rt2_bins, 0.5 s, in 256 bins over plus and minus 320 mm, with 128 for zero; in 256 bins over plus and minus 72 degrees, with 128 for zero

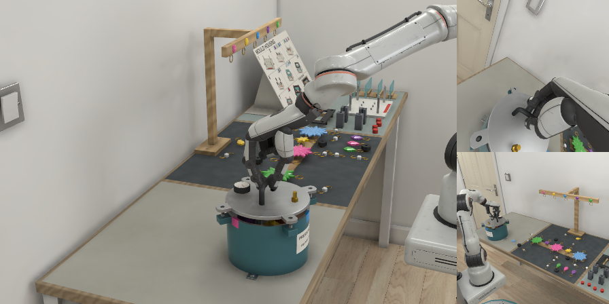R 469 390 196, 3 2 -100, 100 8 3, 5, tips 21 54 176, 34 80 178, 9 80 178, -15 61 79, -31 60 72. Base. Camera -49 1576 790, 43 -82 -37, -89 -45 -3

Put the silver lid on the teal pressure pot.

0 128 128 122 128 128 128 255 128 128 128 128 128 128 128 128 128 128 128 128 128 128 128 128 128 128
